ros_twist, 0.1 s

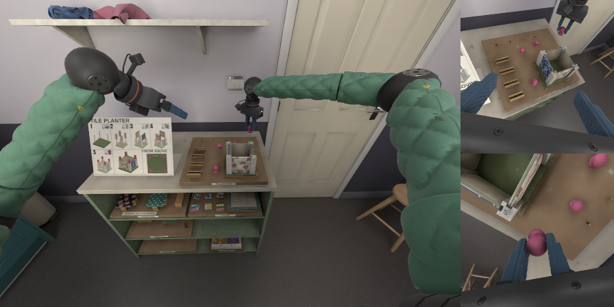R 892 -273 200, 0 0 -100, 81 58 0, 26. L 676 76 411, 53 -53 -66, -69 -72 2, 110. Base. Camera 150 -17 622, 78 -15 -61, -19 -98 0

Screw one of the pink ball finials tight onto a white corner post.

right_twist: {linear: {x: -0.093, y: 0.015, z: 0.016}, angular: {x: 0.01, y: -0.05, z: 1.20}}
right_gripper: {position: 0.000}
left_twist: {linear: {x: 0.000, y: 0.000, z: 0.000}, angular: {x: 0.00, y: 0.00, z: 0.00}}
left_gripper: {position: 0.110}
cmd_vel: {linear: {x: 0.000, y: 0.000}, angular: {z: 0.00}}
